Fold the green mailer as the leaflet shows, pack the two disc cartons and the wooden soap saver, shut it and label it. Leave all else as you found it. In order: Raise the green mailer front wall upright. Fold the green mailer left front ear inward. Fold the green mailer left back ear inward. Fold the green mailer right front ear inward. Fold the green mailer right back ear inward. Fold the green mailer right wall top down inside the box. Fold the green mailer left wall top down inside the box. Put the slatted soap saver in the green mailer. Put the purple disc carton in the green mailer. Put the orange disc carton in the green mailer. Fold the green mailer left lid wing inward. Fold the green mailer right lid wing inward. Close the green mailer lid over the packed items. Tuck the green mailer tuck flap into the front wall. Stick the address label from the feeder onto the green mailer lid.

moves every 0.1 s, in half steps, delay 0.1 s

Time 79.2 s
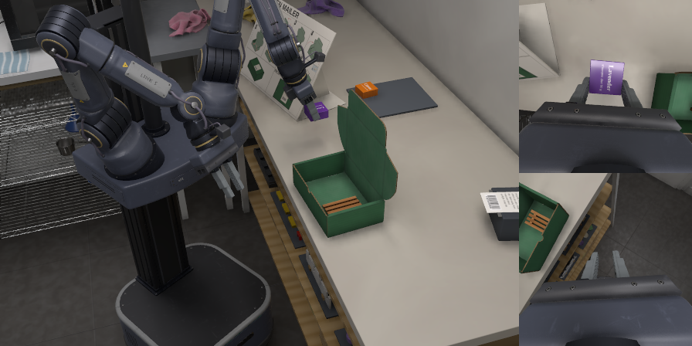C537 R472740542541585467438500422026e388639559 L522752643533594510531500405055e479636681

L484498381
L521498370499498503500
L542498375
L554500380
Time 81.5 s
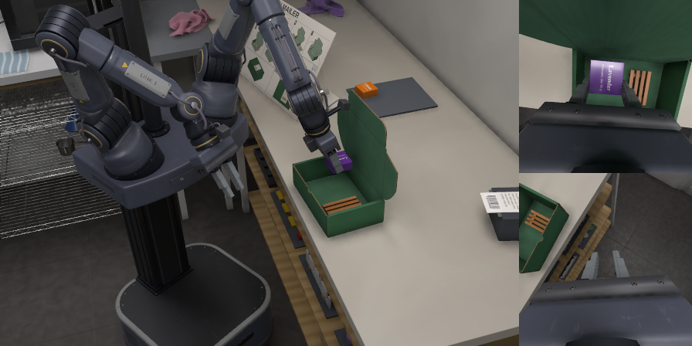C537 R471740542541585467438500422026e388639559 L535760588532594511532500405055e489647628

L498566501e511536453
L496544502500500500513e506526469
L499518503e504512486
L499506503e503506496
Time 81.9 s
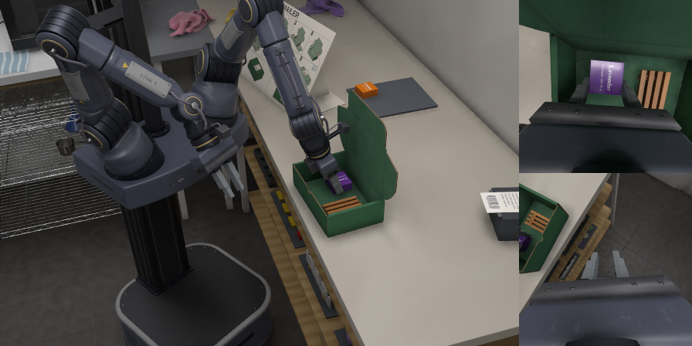C537 R472740542541585467438500422026e388639559 L535775588532594511532500405055e491655618

hold
hold
hold
hold
L498448501
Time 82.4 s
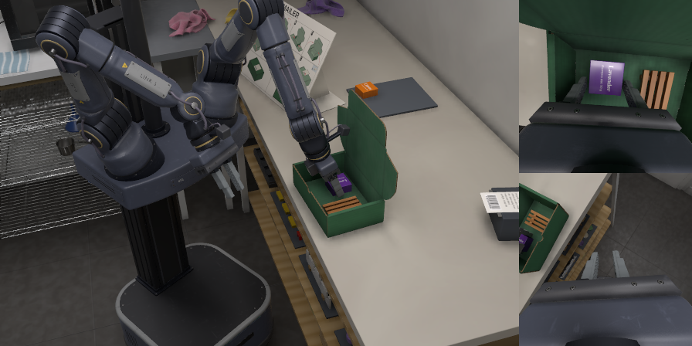C537 R472740542541585467438500422026e388639559 L535776588532594511532500405068e492656617

L497398504
L491380516499500503500
L482394535497500506500
L464436572494500515500
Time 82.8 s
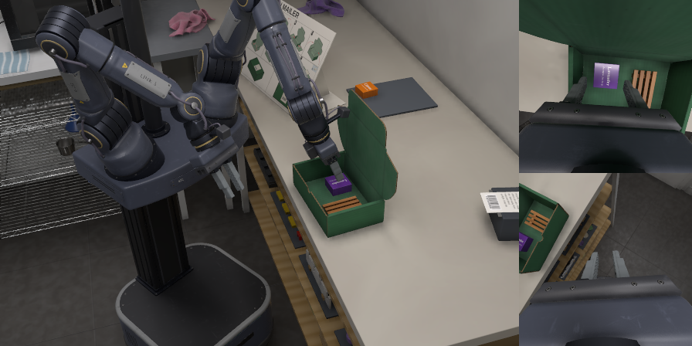C537 R471740542541585467438500422026e388639559 L534760589532594511532500405068e489647629

L448476605494500522500
L439498622493500524500
L436500626493500524500
L439500626494500526500
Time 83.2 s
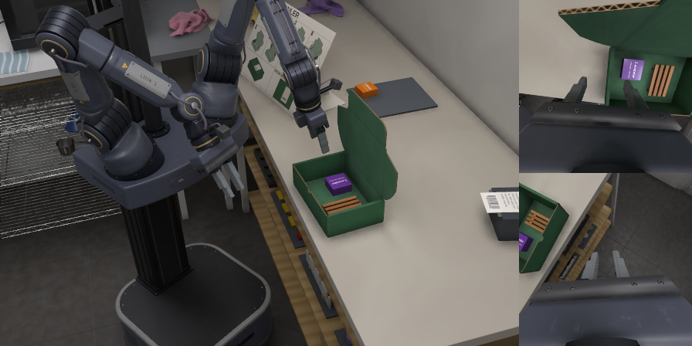C537 R472740542541585467438500422026e388639559 L525752608519598506532499405068e487638653

L451500629492498527500
L485502624493498524500
L523504619494500522500
L567506595496500518500
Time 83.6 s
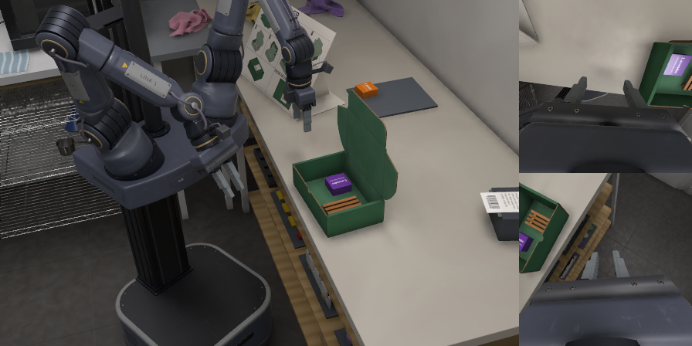C537 R471740542541585467438500422026e388639559 L516752635501600499533499405068e482637678

L602506572498498513500
L625506555499498507500
L627506545498500505500
L630508543
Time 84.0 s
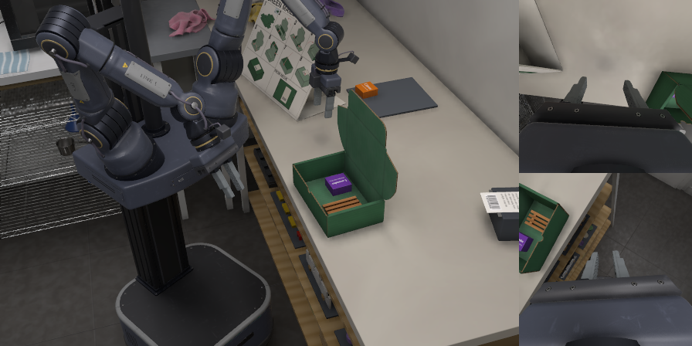C537 R472740542541585467438500422026e388639559 L535753651491599496533500406068e489639674

L626508543499500503500
L628506543499500503500
L625508546497500504500
L615508556497498504500
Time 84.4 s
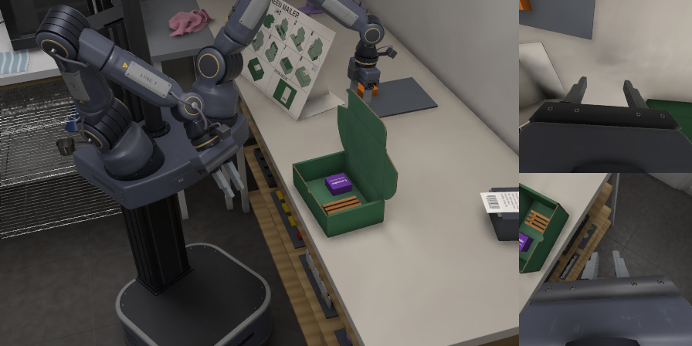C537 R472740542541585467438500422026e388639559 L563755661487599495533500406068e508649665

L605510577499498503504
L567510598
L529512621500498500508
L487510627
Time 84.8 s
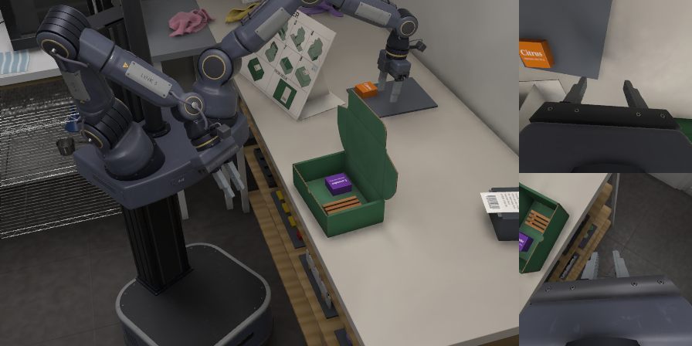C537 R472740542541585467438500422026e388639559 L584758676484599494534500406068e524664668

L460510624500498500504
L446508620
L446508606500498500500
L464504572
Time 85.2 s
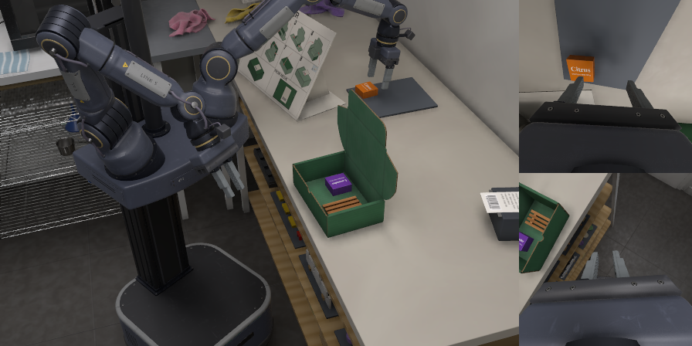C537 R472740542541585467438500422026e388639559 L578760702484598493535500406080e524666679

L482500530
L494498506
hold
hold
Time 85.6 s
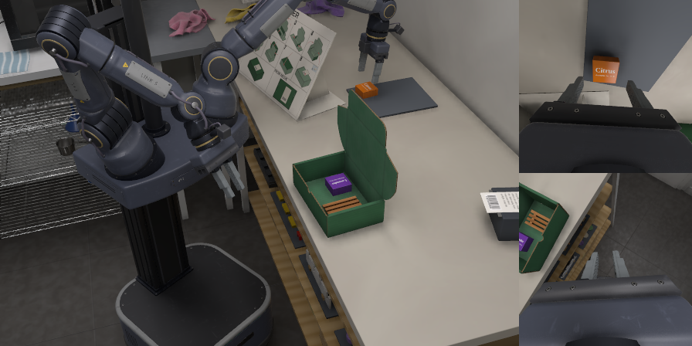C537 R472740542541585467438500422026e388639559 L573761712484598493536500407080e522666683

hold
hold
hold
L496498497
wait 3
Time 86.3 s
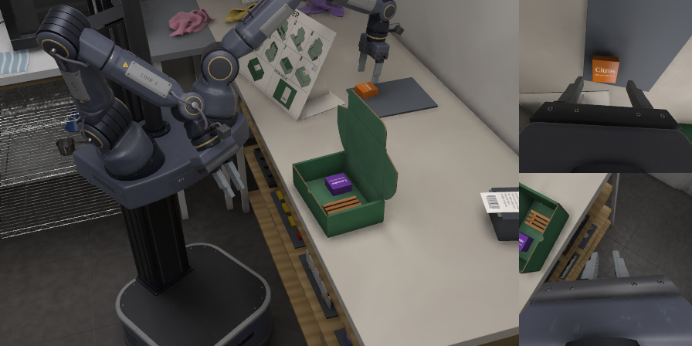C537 R472740542541585467438500422026e388639559 L573761712484598494536500407080e522666683

L496528497500498500497
L495558496
L494570497500498500500
L496556497
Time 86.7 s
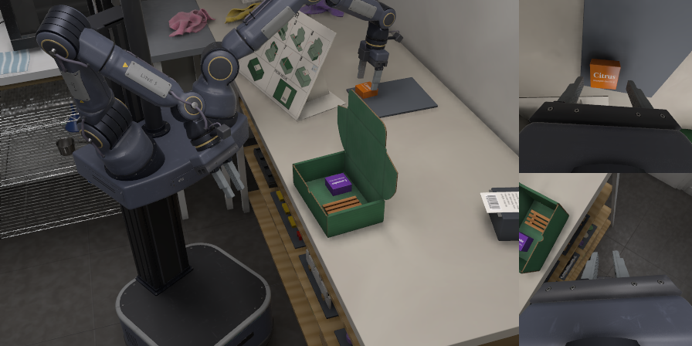C537 R472740542541585467438500422026e388639559 L573769711483598493537500407080e524668683

L497534499
L497510499499500498497
hold
L497498499502500499497
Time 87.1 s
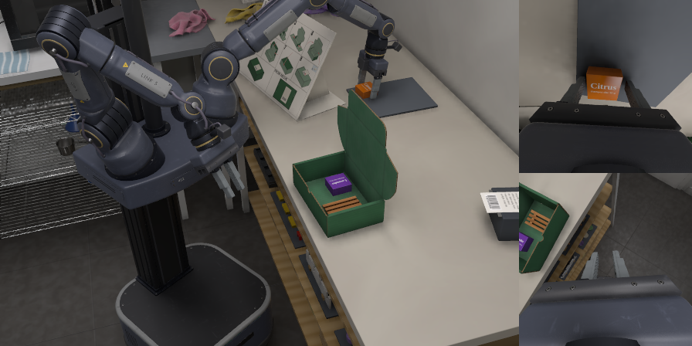C537 R472740542541585467438500422026e388639559 L573776711484598493537499407074e527672684

L498498501
L498498501500500500497
hold
L497498499500500500497
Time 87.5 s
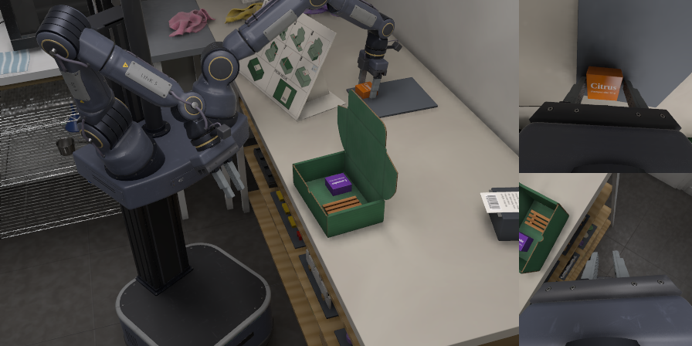C537 R472740542541585467438500422026e388639559 L573776711484598493537500407068e527672683

hold
L496498500500500500497
hold
L498498501500500500497
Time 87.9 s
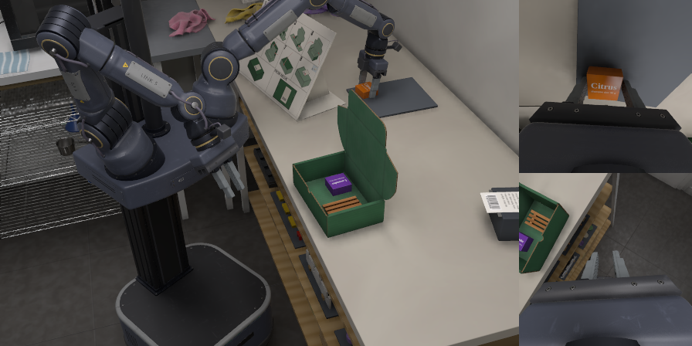C537 R472740542541585467438500422026e388639559 L573776711484598494537500407062e527672683

hold
L497498499500500500497
hold
L497496499500500500497
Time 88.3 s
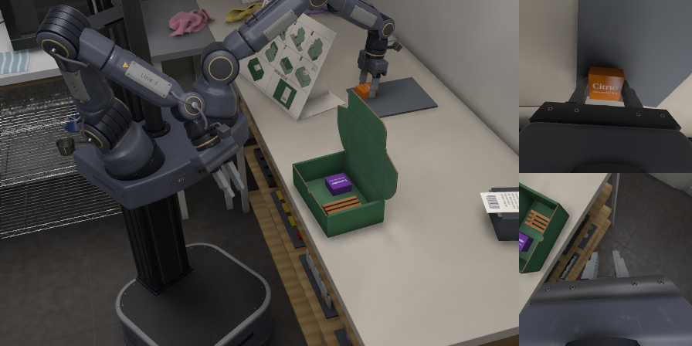C537 R472740542541585467438500422026e388639559 L573776711484598494537500407057e527672683

hold
hold
hold
L499458498
L503420489
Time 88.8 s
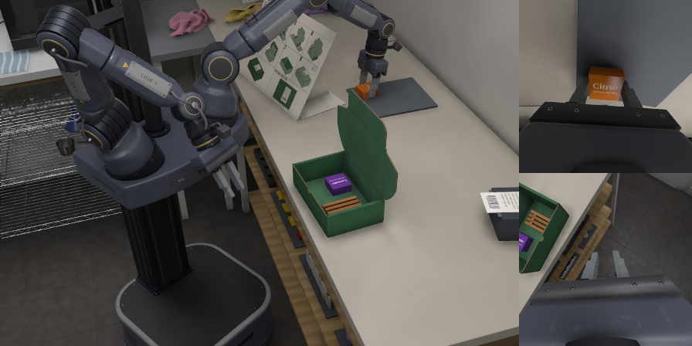C537 R472740542541585467438500422026e388639559 L573775711483598494537500407055e527672683

L519420456
L536444419500502500500
L549468396
L547478386500502500500
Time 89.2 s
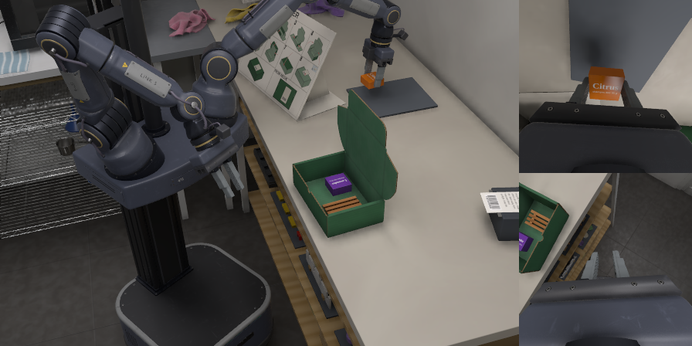C537 R472740542541585467438500422026e388639559 L577761702484598494537500407055e523666679

L532482378499502498500
L508482380501502497500
L466482391501502497500
L426484406500502496500
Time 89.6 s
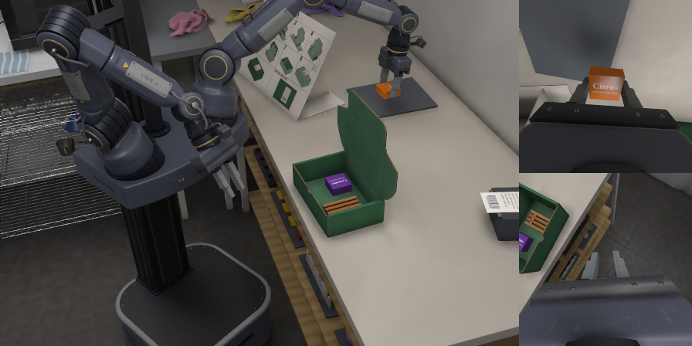C537 R472740542541585467438500422026e388639559 L584758677484599494535500406055e524665668

L396486429500502496500
L383488447502502495500
L374488457502502495500
L374490461
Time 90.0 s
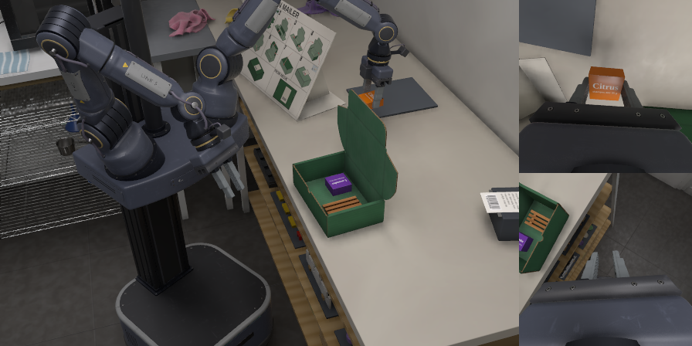C537 R472740542541585467438500422026e388639559 L565755661488599495534500406055e510650665

L372490460501502497500
L374492461503502496500
L376492460503500496500
L375492454501500497500
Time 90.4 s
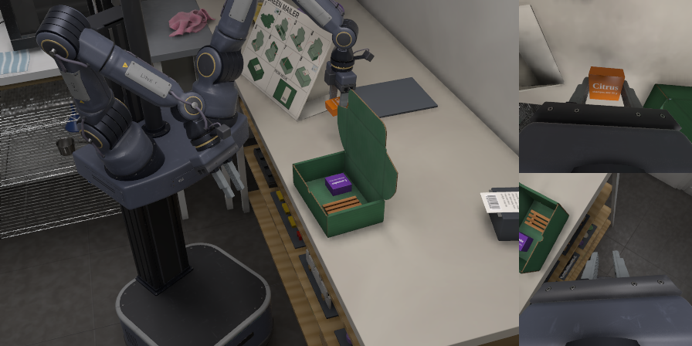C537 R472740542541585467438500422026e388639559 L540754652491600497533500406055e492640672

L388492440
L404492422500502500500
L436494398
L470496382500500504500
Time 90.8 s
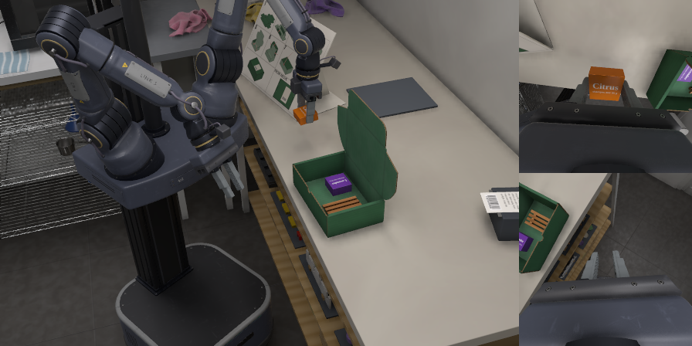C537 R472740542541585467438500422026e388639559 L516752639493600497532500405055e482637679

L500498370498500508500
L520500369496500509500
L529500368496500509500
L529500373497500506500
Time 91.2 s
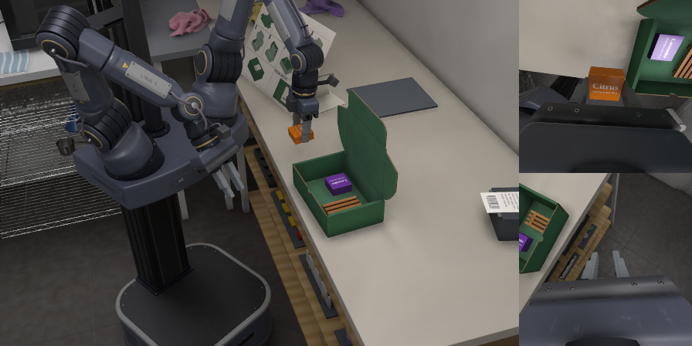C537 R472740542541585467438500422026e388639559 L514752614489599497532500405055e489639662

L529500377497500506500
L527500390497500506500
L521500425
L510500467
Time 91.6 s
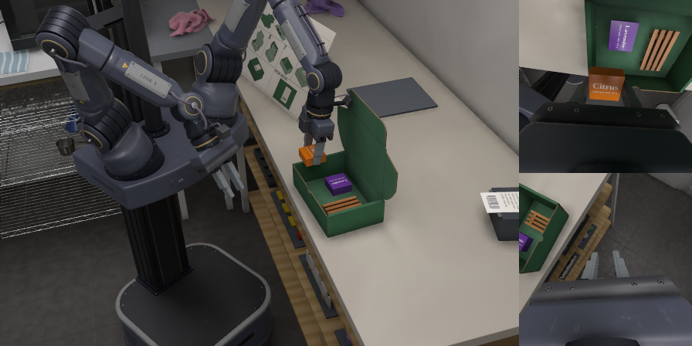C537 R472740542541585467438500422026e388639559 L520752588484599495532501405055e497645642

L502498495498498501500
L498498501
hold
hold
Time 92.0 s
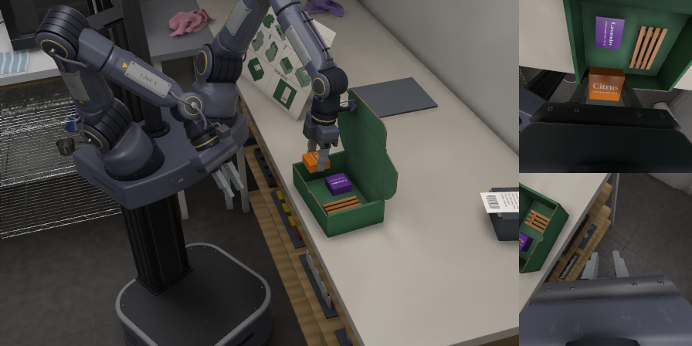C537 R472740542541585467438500422026e388639559 L522752584483598495532500405055e498647639

hold
hold
L500498504
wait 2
L499500503
hold
L498506501
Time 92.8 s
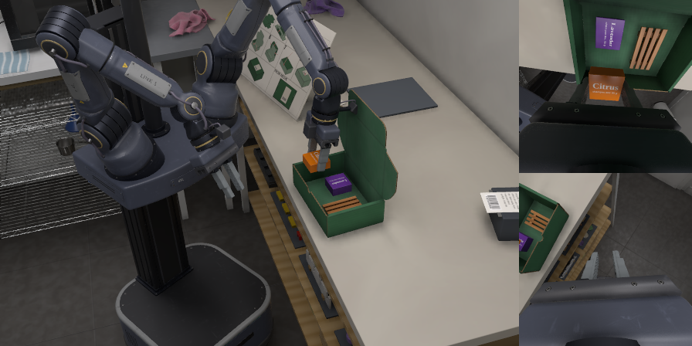C537 R472740542541585467438500422026e388639559 L522752584483598495532500405055e498647640

L498538501
L498576501
L498594501
L498592501
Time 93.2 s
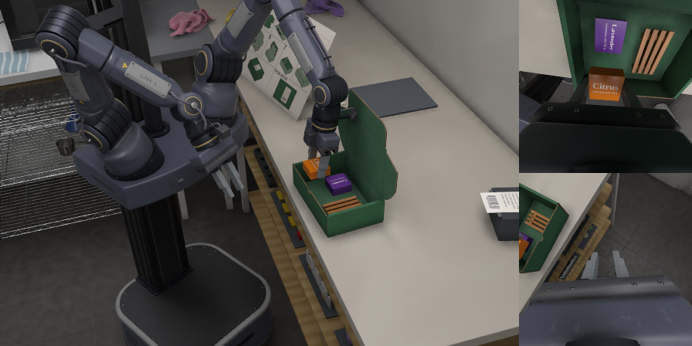C537 R471740542541585467438500422026e388639559 L522761584483598495532500405055e501650636

L499570503
L499540503499500498513
L498516501
hold
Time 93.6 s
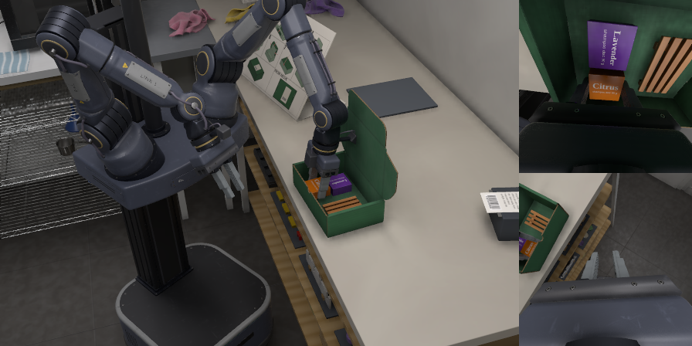C537 R472740542541585467438500422026e388639559 L522776584483598495532500405055e506657629

hold
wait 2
L499500503
hold
hold
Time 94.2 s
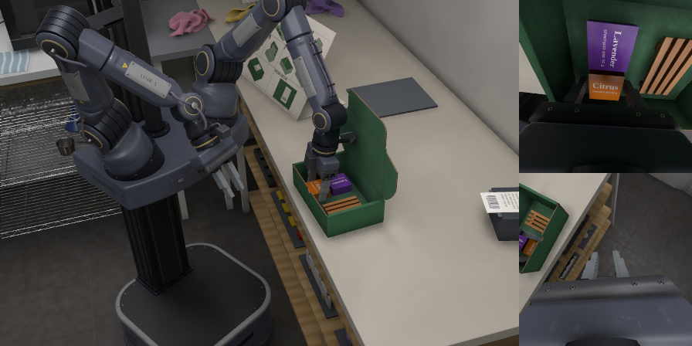C537 R472740542541585467438500422026e388639559 L522777584484599494532500405068e506657629

L498498501
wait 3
R490488499502496499500 L498450501501500497500
R483476493505492497503 L498402501502502492500
R477468492507492496500 L497380504501506488500
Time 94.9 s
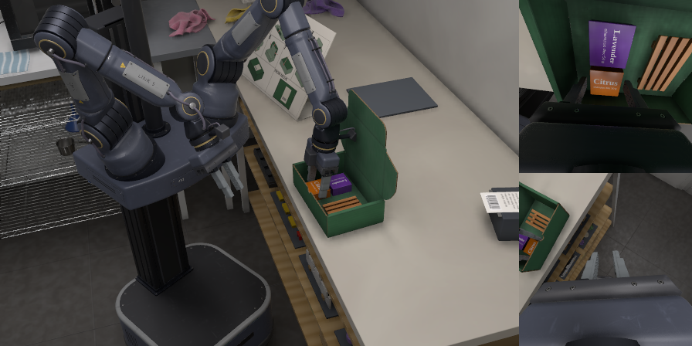C537 R471739541542585469439501421026e386639560 L522770584485599495532500405068e504655630

R477470492507492496505 L497388506497514486494
R480472493505492497500 L498410513490532482500
R480472493505492497500 L497428520484550479490
R479472491506490499500 L496440522480558476500
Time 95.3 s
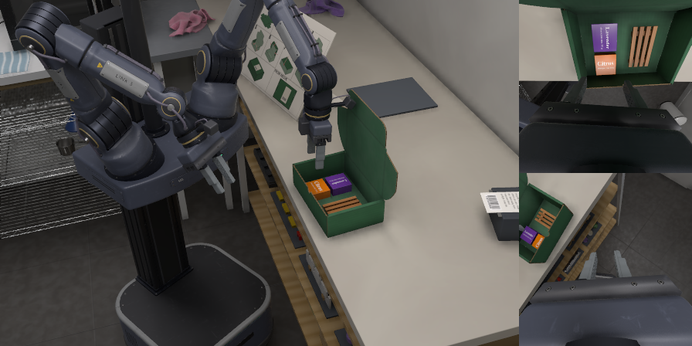C537 R466733539546585475444506418031e376638563 L522749586496600492515493401068e493644642

R479472491508490498504 L495444521480558476491
R479472491507492496500 L493444520480558476500
R478472494505492497500 L493446520479558477495
R478472494505490497500 L493446520479558477500
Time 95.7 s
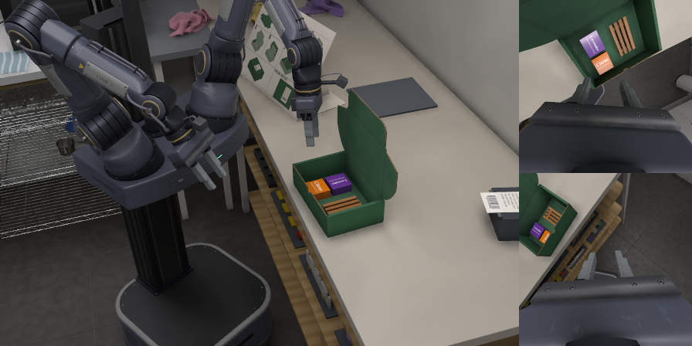C537 R462727537549585483449512415035e369638568 L520737590506597476471479407049e488638661

R480470493507490496503 L493444520480558476495
R480472493508492498500 L491444521480558476500
R478472494506492499500 L491444521480558476496
R478470494505490497500 L489446522481556478500
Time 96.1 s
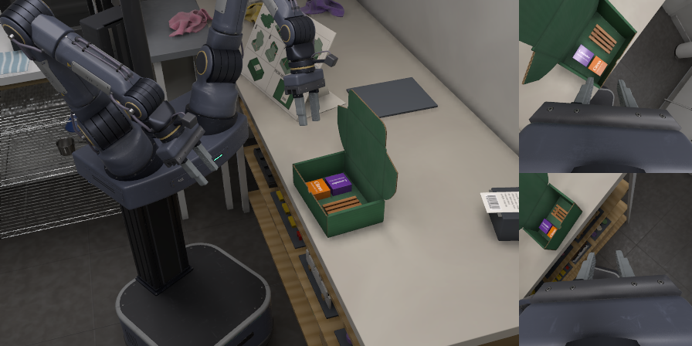C537 R458721535551585490455517412038e365637574 L519725594509591459431475432040e482637678

R481474494505492497500 L489450517482552480500
R488482495504494498500 L491466512488536486500
R492494498502498499503 L497484506494516494500
R497498499 L498496501499504498500
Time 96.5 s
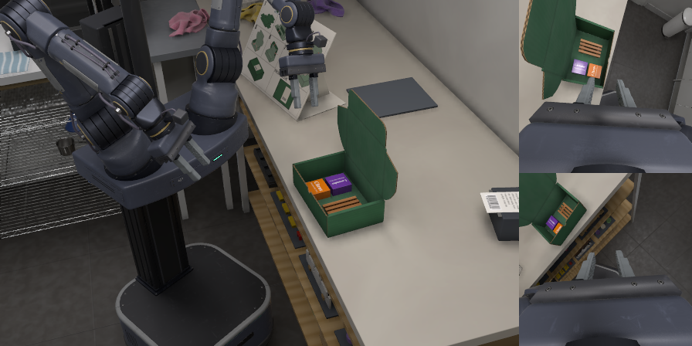C537 R455717534553585496460520411038e364637577 L517717597505585447411479458040e475638689

hold
hold
R498498501500500500503
hold
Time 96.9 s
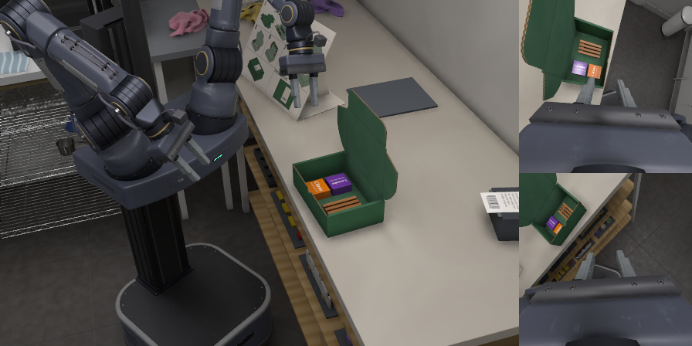C537 R455716534553584496460521411041e363637577 L517716597505585447411480459040e475638689

R498500501
hold
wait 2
B501499502
B502495508
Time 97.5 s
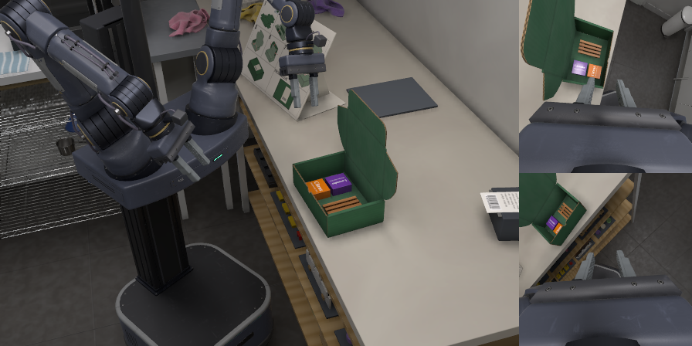C537 R455717534553585496460521411041e363637577 L517716597505585447411480459040e475638689

B504489517
B507483527
B509477536
B511472543
